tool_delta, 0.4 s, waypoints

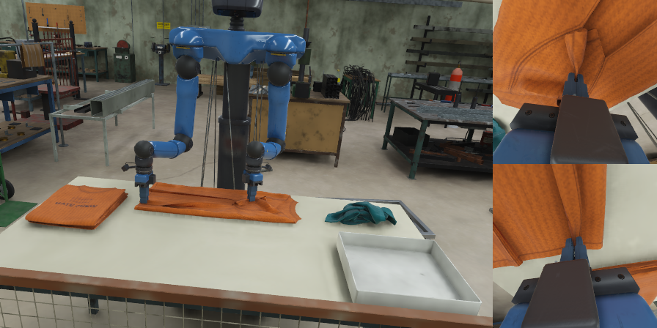R -393 711 1413, 0 100 -7, -7 -7 -99, 7. L 66 702 1470, -1 100 -9, -47 8 88, 4. Base. Camera 736, 2 35 94, 100 -6 0

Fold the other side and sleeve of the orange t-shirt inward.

R500497495500500500537 L500504497501501500540 B500500500
